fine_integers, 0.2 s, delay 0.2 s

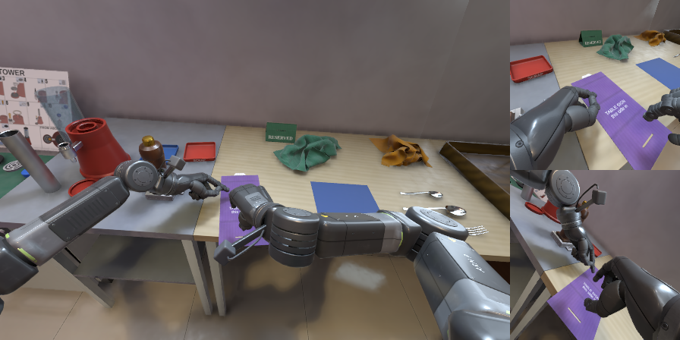R 467 -115 862, 37 6 -93, 92 14 37, 23, tips 15 21 124, 15 73 125, 6 44 74, -10 40 66, -21 39 59. L 562 -75 810, -41 -50 -76, -83 55 9, 0, tips 33 -78 95, 28 -107 124, 5 -40 64, -10 -37 59, -22 -37 54. Base. Camera 158 -30 1279, 71 -28 -65, -32 -94 5
46666,-11501,86173,18697,21707,4238,2291,1482,2071,12446,1504,7330,12502,578,4392,7441,-997,3971,6611,-2105,3893,5933,56195,-7452,81009,12046,-21551,3328,0,3274,-7779,9459,2835,-10664,12386,549,-4009,6384,-984,-3732,5860,-2180,-3724,5420,0,0,0

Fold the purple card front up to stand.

45472,-10927,85072,18180,21606,4719,2258,1473,2084,12446,1485,7334,12497,569,4352,7406,-1018,4015,6654,-2104,3876,5990,56219,-7422,80677,12048,-21556,3325,0,3273,-7772,9456,2901,-11093,12140,543,-3996,6369,-1015,-3760,5853,-2153,-3705,5500,4,0,-1
